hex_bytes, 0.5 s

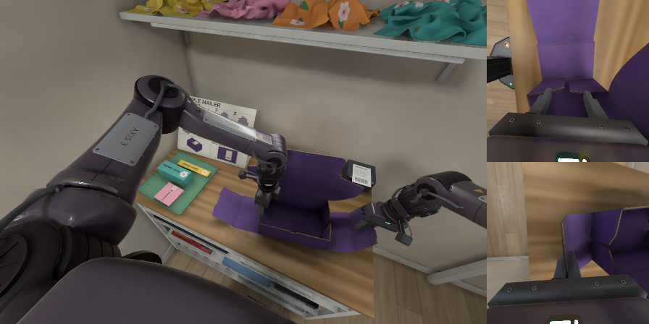R 410 625 258, -25 97 6, -93 -26 25, 2. L 77 617 349, 0 100 0, 39 0 92, 62. Base. Camera 724, 0 74 67, 100 0 0

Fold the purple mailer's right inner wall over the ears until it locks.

806BBD6D7C837F1803D77800800800800800800757800800800
